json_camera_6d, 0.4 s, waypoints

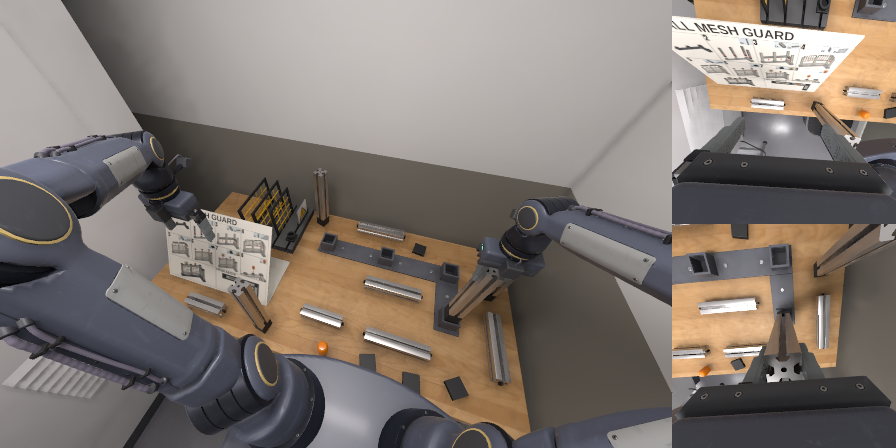R 373 133 594, 0 65 76, 95 22 -20, 40. L -370 15 612, 0 66 75, 95 23 -20, 110. Base. Camera 839, 0 -66 -75
{"right": {"position": [0.373, 0.133, 0.594], "rotation": [0.299, -0.722, 0.624, 0.954, 0.225, -0.197], "gripper": 0.040}, "left": {"position": [-0.370, 0.015, 0.612], "rotation": [0.305, -0.714, 0.630, 0.952, 0.228, -0.202], "gripper": 0.110}, "base": [0.000, 0.000, 0.000]}

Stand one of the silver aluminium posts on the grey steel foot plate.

{"right": {"position": [0.373, 0.136, 0.597], "rotation": [0.299, -0.720, 0.626, 0.954, 0.225, -0.197], "gripper": 0.000}, "left": {"position": [-0.370, 0.015, 0.612], "rotation": [0.305, -0.714, 0.630, 0.952, 0.229, -0.202], "gripper": 0.110}, "base": [0.000, 0.000, 0.000]}
